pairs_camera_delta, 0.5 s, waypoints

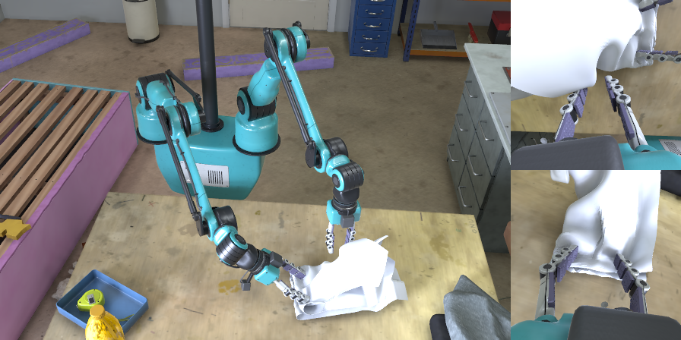R 131 327 1588, 75 47 46, 7 64 -77, 75. L 239 214 1606, 1 77 64, -99 11 -11, 37. Camera 1291, 0 -77 -64

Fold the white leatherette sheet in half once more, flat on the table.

R: position x=+0 y=+3 z=+2 rotation rx=+0.2 ry=-0.3 rz=+0.5 grip=-1 | L: position x=-96 y=+27 z=+1 rotation rx=+0.1 ry=-0.3 rz=-0.1 grip=-11
